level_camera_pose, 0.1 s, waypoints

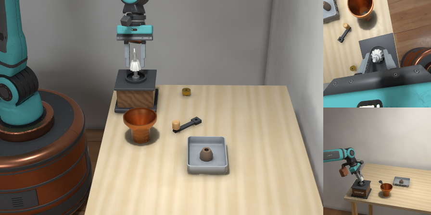R -99 792 1491, -2 91 -41, -100 0 5, 36. Camera 939, -1 54 84, 100 2 0
R475698623498591459400500505036

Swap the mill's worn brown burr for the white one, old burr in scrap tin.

R475705623498591460400500505027
